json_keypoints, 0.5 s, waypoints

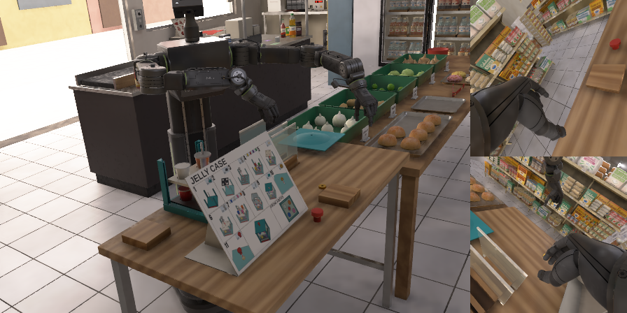R 470 133 246, -13 19 -97, 73 68 4, 19, tips 13 23 104, 17 56 105, 3 55 105, -10 56 102, -23 58 92. L 654 422 229, -1 0 -100, -100 0 1, 43, tips 13 -1 104, 13 -77 105, 5 -36 62, -9 -34 56, -18 -33 50. Base. Camera 1938 -617 763, -86 35 -37, 40 91 -8
{"right": {"points": [486.1, 110.0, 362.9, 456.0, 119.6, 245.5, 485.0, 146.4, 246.9], "thumb": [12.8, 23.3, 104.0], "index": [17.5, 55.6, 105.0], "middle": [3.1, 55.2, 104.9], "ring": [-10.3, 56.0, 101.9], "little": [-22.8, 57.7, 92.1]}, "left": {"points": [654.1, 422.4, 348.6, 622.0, 422.2, 228.8, 685.0, 422.1, 228.5], "thumb": [12.5, -1.2, 104.3], "index": [12.5, -77.1, 105.4], "middle": [5.2, -36.5, 62.2], "ring": [-8.6, -33.5, 55.8], "little": [-18.1, -33.0, 49.8]}, "base": [0.0, 0.0, 0.000]}

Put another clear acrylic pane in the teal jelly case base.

{"right": {"points": [423.3, 207.1, 326.6, 394.8, 213.7, 208.5, 423.6, 240.8, 209.7], "middle": [3.1, 54.7, 105.0], "ring": [-10.3, 55.2, 101.8], "little": [-22.7, 57.9, 92.1]}, "left": {"points": [654.1, 422.2, 348.6, 621.8, 422.0, 228.8, 685.2, 421.9, 228.5], "thumb": [12.6, -1.0, 104.3], "index": [12.6, -77.2, 105.4], "middle": [5.2, -36.5, 62.3], "ring": [-8.6, -33.4, 55.8], "little": [-18.0, -33.0, 49.5]}, "base": [0.1, 0.0, 0.000]}
